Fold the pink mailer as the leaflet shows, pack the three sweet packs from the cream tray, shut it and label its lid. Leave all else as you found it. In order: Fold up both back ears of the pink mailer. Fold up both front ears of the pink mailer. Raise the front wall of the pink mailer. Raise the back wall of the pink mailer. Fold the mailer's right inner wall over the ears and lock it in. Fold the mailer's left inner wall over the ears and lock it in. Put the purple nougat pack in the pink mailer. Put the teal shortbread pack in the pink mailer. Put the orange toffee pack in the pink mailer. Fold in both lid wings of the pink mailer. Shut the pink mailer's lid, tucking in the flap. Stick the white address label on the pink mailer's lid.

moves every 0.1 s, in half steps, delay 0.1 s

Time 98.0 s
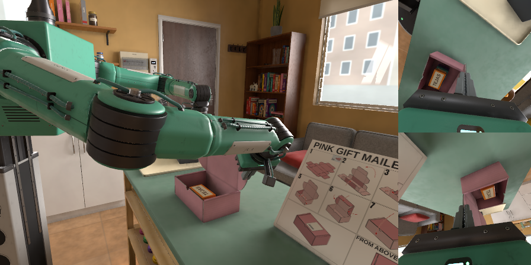C512 R541568421488576563402500480002e475512332 L503561486500600500566500575002e455498566

R478502497498544502500e475486454 L487498483500456500500e511500489
R476504496498546502500 L489498481500454500500
R478504501496546502500 L491500481500454500500
R478506501496546502500 L493500482500456500500
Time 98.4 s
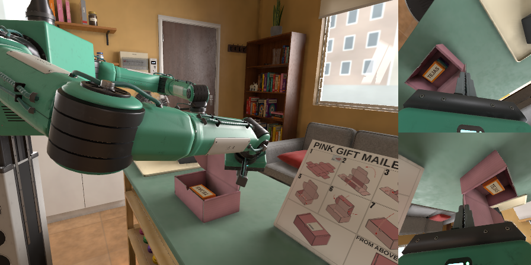C512 R536567421509576565401501513002e469509321 L500560483500600500538500592002e456498565

R480506503496546502500 L495500482500456500500
R480506505496546502500 L497500482500454500500
R480506507496544502500 L497498482500454502500
R482508507496544502500 L499498482500456502500
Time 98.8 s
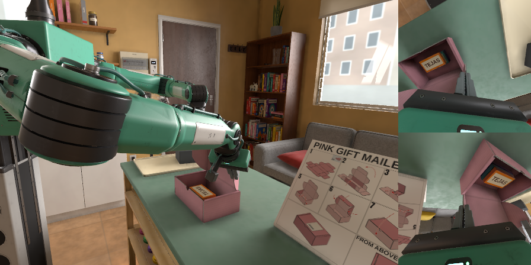C512 R532567423531576558411501546002e467505316 L500561479500600500505500600002e457500562

R481508509498546502500 L501498480500456500500e513502483
R481508513498546502500 L501500480500454500500e511504485
R483506515498546502500 L503498482498454502500e511504483
R485506515498544502500 L505498482498456502500
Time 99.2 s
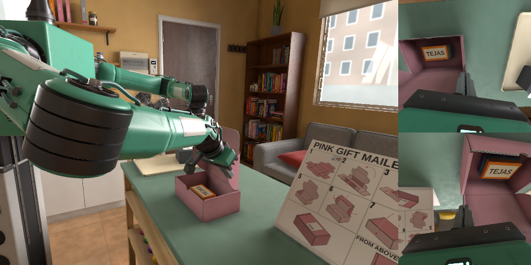C512 R528567425548575545432500573002e466509317 L500561475501600501471500596002e460501559

R487506517498544502500 L505498484498456502500
R487506517500542500500 L503500484500458498500
R486516507507526486500 L489506483507474486500
R484522497514508475500 L477512484514492475500
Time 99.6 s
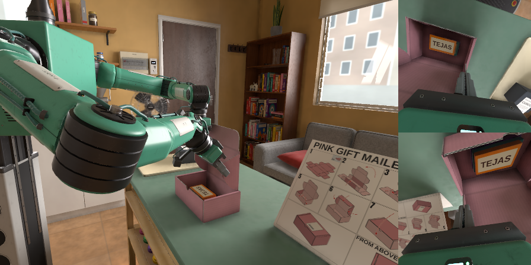C512 R526567428561574528458499591002e469517324 L502561471503600502443500582002e462502556

R487518491509500483500 L479508489509500481500
R494510496
hold
hold
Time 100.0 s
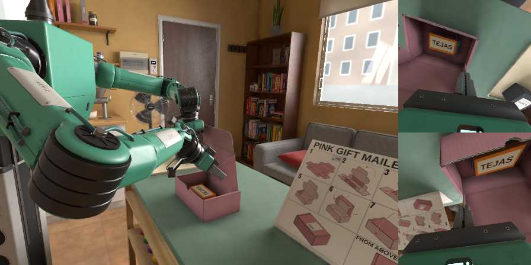C512 R523569427569565533459498591002e464523321 L498563469514599508442502581002e463503554

L500498500
hold
hold
L500498498500500500500
hold
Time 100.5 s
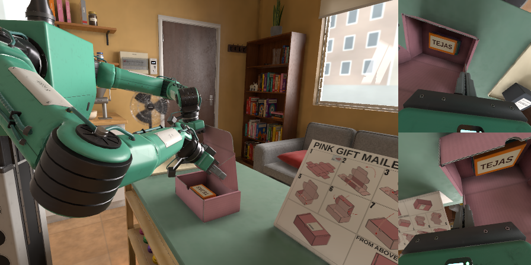C512 R524569428569565532459498591002e464523321 L499563469513599508442502581002e463503554

hold
R494518496507498486500 L488510493509502485500
R489528491516498469500 L475520486518504471500
R485532487518496465500 L469524482522506465500
R487532487516496465500e441556484 L471526484522506467500e521510459
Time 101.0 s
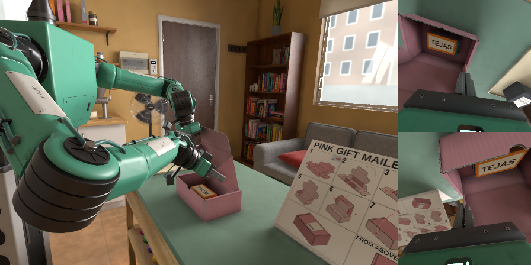C512 R522572427576554537458497591002e458529318 L496565468525596514443503582002e464504551

R489532491514496465500e441558490 L475530490522506467500e521512453
R490530493514496467500e442558498 L478528493520506469520
R492522495507498478500 L486516495511504481500
L494504498505502492500
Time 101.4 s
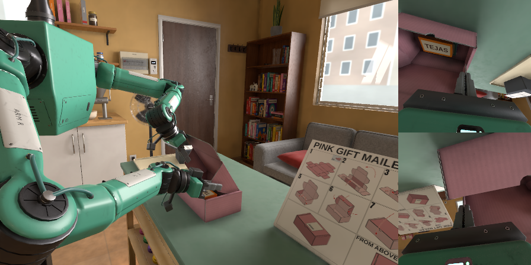C512 R520578424585527546453497588002e444542315 L491572466548583528447502585012e469507541

hold
L496498502
L488486497
L480472493
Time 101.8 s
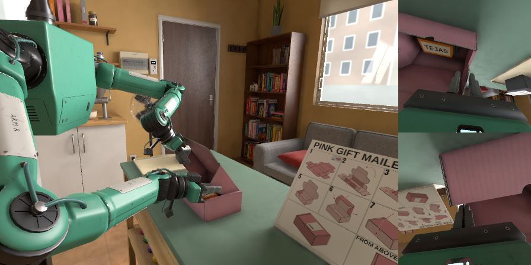C512 R520578424586523546453498588002e442544315 L491572465551581529448502585022e469507540

L475460488
L471452484500500502507e517460481
L465434486502508504500e526410478
L461416485503520508512e523374483
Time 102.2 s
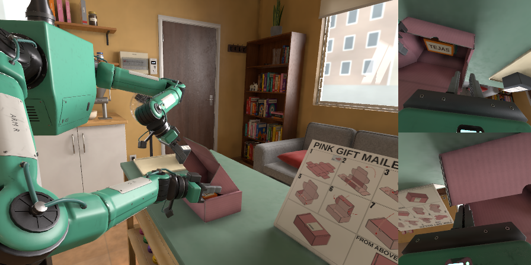C512 R520578424586523546453498588002e442544315 L486564463551581529448502586029e471503537

L463416490505542518500e501384512
L471426490508564529511e483414539
L497434492510574533500e474432558
L523442489510576535511e470444554
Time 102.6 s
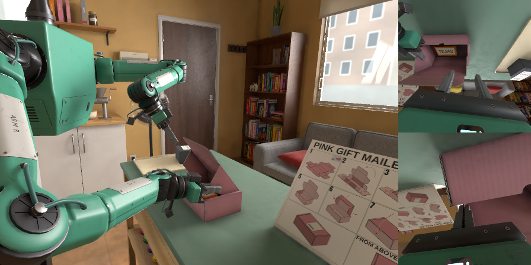C512 R520578424586523546453498588002e442544315 L478547460547586517477493597052e472480539

L549454487510576535500
L563470488508576533511
L569478488508576533500
L569486490510576533500
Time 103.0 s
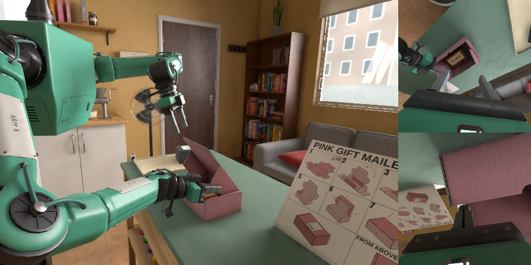C512 R520579424586523546453498588002e442544315 L488538457528596502536488592074e467471548

L567504490510576531500
L563524490508572529500
L557546490505548518500
L551558491503520508500e518532463
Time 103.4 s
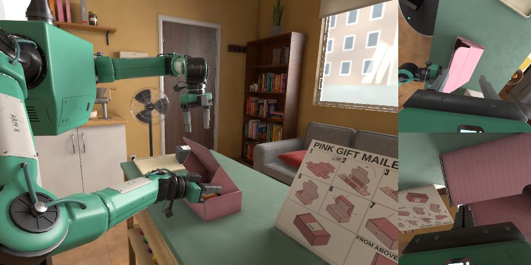C512 R520579424586523546453498588002e442544315 L503539455503600499582498558074e470474543

L528542498502506502500
L508514501500502498500
hold
hold
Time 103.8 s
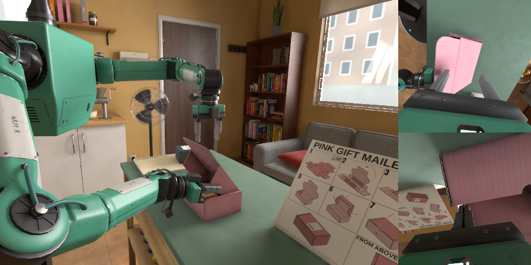C512 R520579424586523546453498588002e442544315 L510547453499600500587501550074e473479538

L498498502
hold
L498498502
L496498504
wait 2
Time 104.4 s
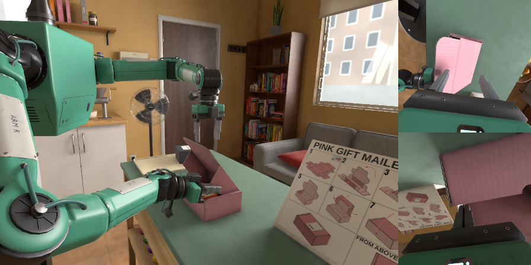C512 R520579424586523546453498588002e442544315 L510547453500600500587500550074e473479538

hold
L488504495
L477512488
L473518486
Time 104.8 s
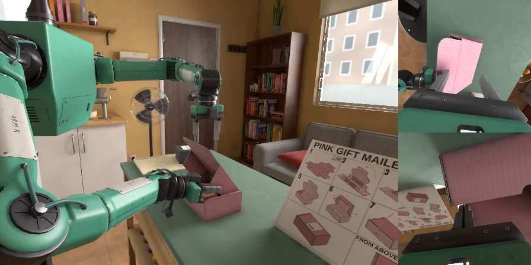C512 R520579424586523546453498588002e442544315 L508548453500600500587500550074e473479538

L475520486
L477526488
L481532491
L486536495
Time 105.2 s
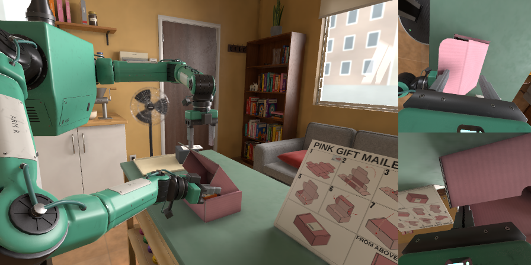C512 R520579424585523547453498588002e442544315 L504553450500600500587500550074e473481537

L494538500
L500538504
L506536506
L509532509e500514498
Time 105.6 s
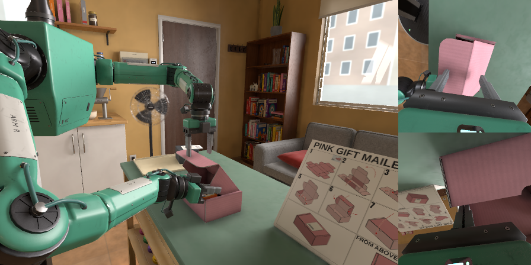C512 R520579424585524546453498588002e442544315 L503560449499600500587501550075e474486536

L511530511502500496500e500508498
L509530509509500487500
L506528506514500477471
L502518504509500483500
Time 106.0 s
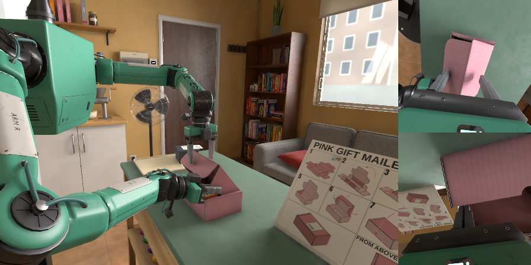C512 R520579424586524546453498588002e442543315 L505566450505600503587494549074e474488535

hold
hold
L500500504
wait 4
R498498502500498500517
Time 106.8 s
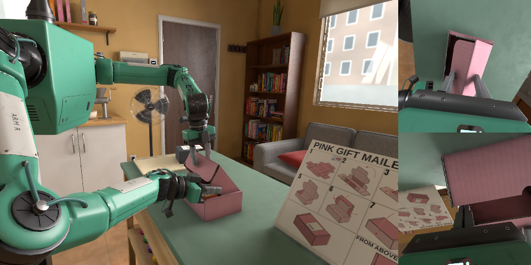C512 R520579424586524546453499588002e442543315 L505568450510599506586488549047e474487534

hold
hold
hold
R481498491500500502500
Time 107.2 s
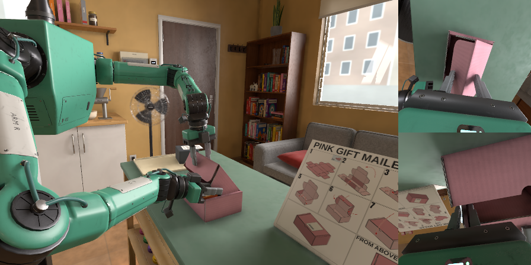C512 R520579424585524546453499588019e442543315 L505568450510599506586488549047e474487534

R450498473495500508500
R438498460487500521500
R453496457477498539500e527426458
R477494458473498550500e552406469 L496504502505498492493
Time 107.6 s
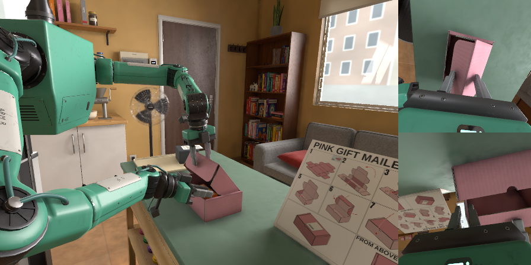C512 R510579418582537544453499588019e439539309 L505567450510599506586488549047e474487534

R503494456468498554500e561400484 L492514499511498481500
R521490455468498554500e562400496 L488522497516500471500
R529486454468498554500e563404510 L486526497520500467500
R531482456468498556505 L488528497520500467500
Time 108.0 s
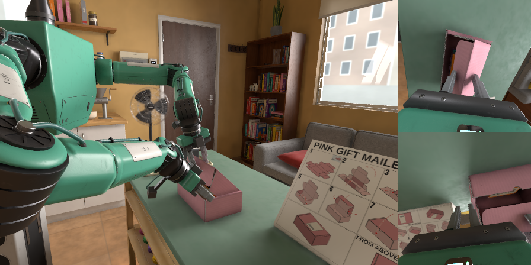C512 R512578408559573533452500588019e451518305 L503571450526595515583470547041e476487530

R534472466468498558500 L488530495518500469500
R536460476468498558505 L488530497516500473503e510514447
R535450486468496558500 L488528497511500481500e507516454
R537442490470498554507 L488524497503500492507e503514478
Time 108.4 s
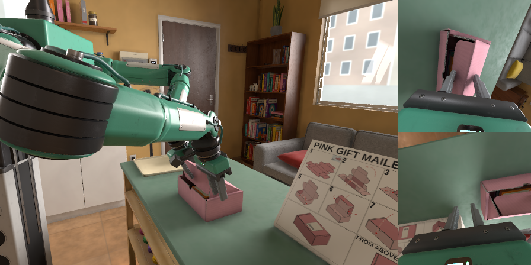C512 R520572400522597513451500587029e464502312 L501577448546585526574447542045e478488519

R547430489480498535500 L484516495491500511500
R553422487491500515500 L484504493484498527507
R531452490 L481504491480500535500
L481504491478500537504
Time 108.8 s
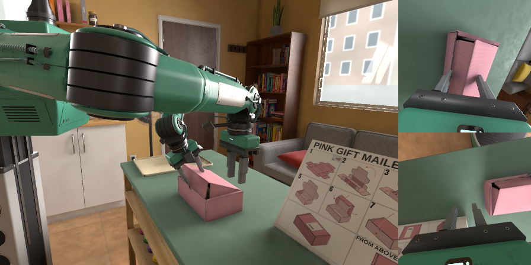C512 R530558397500600501450499587036e474493323 L498580447536591521579458545060e478491519

L482508493480500537500
L486510495480500535503
L488510495480500533500
L490512497482500529500
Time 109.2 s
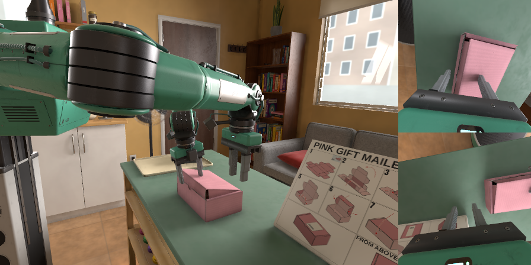C512 R530558397500600501450499587036e475493324 L495582445511599507586487549068e476495527

L492516497489500517500
L494520500
L496518500e500508494
L496516500
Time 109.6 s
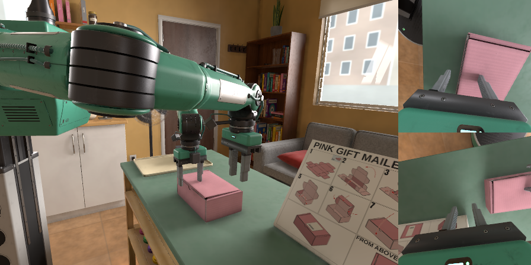C512 R530558397500600501450500587036e475493324 L495585445500600501587499550068e474500531

hold
L496494502
L493456508
L489422519498492502500
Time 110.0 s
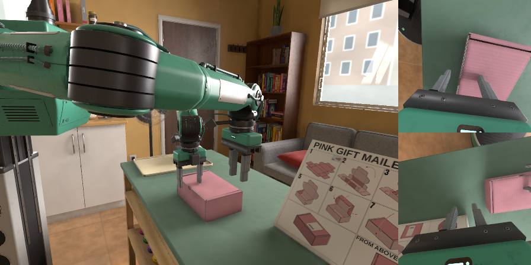C512 R530558397500600501450499587036e475493324 L494585445500600501587500550067e474500530

L479428541498462500500
L468452560500432500497e478476563
L465468570500420502500e471482568
L465474572500418502500e465490572
